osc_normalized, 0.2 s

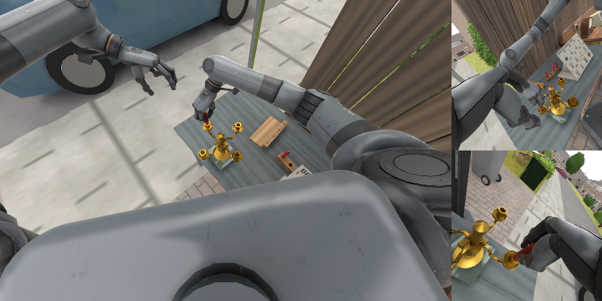R 539 -4 262, 1 3 -100, -50 86 3, 13, tips 17 30 123, 25 60 125, 6 59 125, -14 43 56. L 554 129 447, -26 -19 -95, 0 98 -20, 67, tips 17 -5 124, 27 -88 125, 6 -88 125, -13 -41 67. Base. Head -11 66. Camera 109 -11 834, 40 -8 -91, -19 -98 0

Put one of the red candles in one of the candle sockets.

[0.000, 0.000, 0.000, 0.000, 0.000, 0.000, 0.67, 0.001, -0.015, 0.002, 0.001, 0.013, 0.001, 0.000, 0.013, 0.002, 0.000, 0.000, 0.000, 0.000, 0.000, 0.000, 0.000, 0.000, 0.000, -0.40, 0.000, 0.000, 0.000, 0.000, 0.000, 0.000, 0.000, 0.000, 0.000, 0.000, 0.000, 0.000, 0.000, 0.000, 0.000, 0.000, 0.000]
